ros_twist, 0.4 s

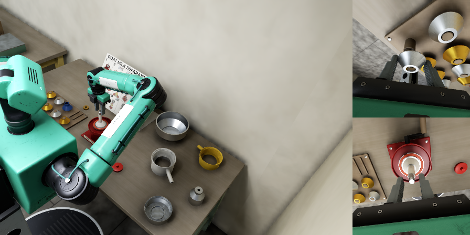R 474 130 189, 1 -2 -100, 2 -100 2, 32. L 315 567 59, -30 -30 -91, 72 -69 0, 56. Base. Camera -201 -720 1171, 63 38 -67, 62 -77 15

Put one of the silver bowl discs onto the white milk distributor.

right_twist: {linear: {x: 0.016, y: -0.182, z: 0.065}, angular: {x: 0.00, y: 0.08, z: 0.00}}
right_gripper: {position: 0.058}
left_twist: {linear: {x: 0.077, y: -0.209, z: 0.143}, angular: {x: 0.00, y: 0.00, z: 0.00}}
left_gripper: {position: 0.053}
cmd_vel: {linear: {x: 0.000, y: 0.000}, angular: {z: 0.000}}
